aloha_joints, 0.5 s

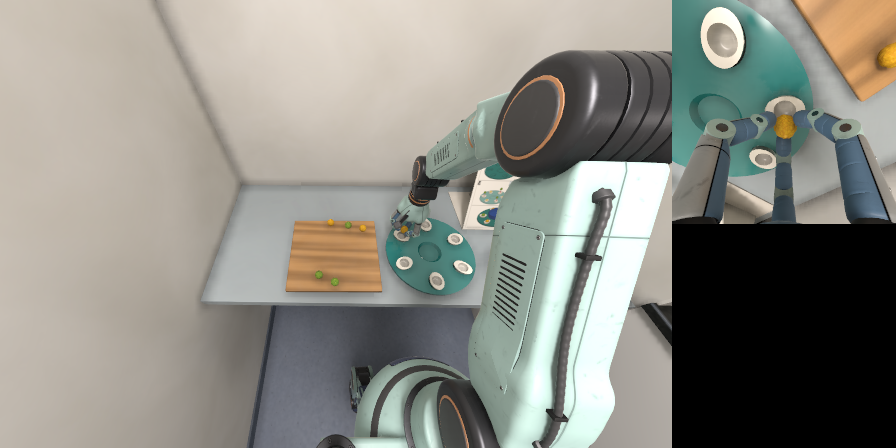R joints 3 30 110 1 35 -20, 467 -21 21, 1 0 -100, 96 29 1, 21, tips 0 -18 146, 17 10 146, -16 9 146. Torso joints 310. Base. Head 0 54. Camera 42 210 642, 58 0 -81, 0 -100 0
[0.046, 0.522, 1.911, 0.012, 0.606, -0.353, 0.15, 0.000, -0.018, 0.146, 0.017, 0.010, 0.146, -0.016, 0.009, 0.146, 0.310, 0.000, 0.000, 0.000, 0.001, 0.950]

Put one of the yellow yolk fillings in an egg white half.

[0.048, 0.582, 1.912, 0.010, 0.545, -0.354, 0.05, 0.000, -0.015, 0.145, 0.014, 0.008, 0.145, -0.013, 0.007, 0.145, 0.310, 0.000, 0.000, 0.000, -0.002, 0.950]
